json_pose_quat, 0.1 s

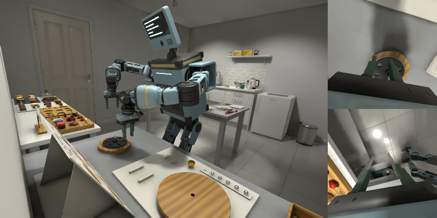R 412 -281 937, 0 0 -100, -100 -1 0, 70. L 494 155 884, 0 -1 -100, 100 9 0, 34. Base. Camera 845 875 1237, -62 -75 -25, -78 62 5
{"right": {"position": [0.412, -0.281, 0.937], "rotation": [0.000, -0.710, 0.704, 0.000], "gripper": 0.070}, "left": {"position": [0.494, 0.155, 0.884], "rotation": [0.002, 0.676, 0.737, -0.003], "gripper": 0.034}, "base": [0.000, 0.000, 0.000]}

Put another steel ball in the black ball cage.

{"left": {"position": [0.472, 0.205, 0.882], "rotation": [-0.001, 0.676, 0.737, -0.004]}}
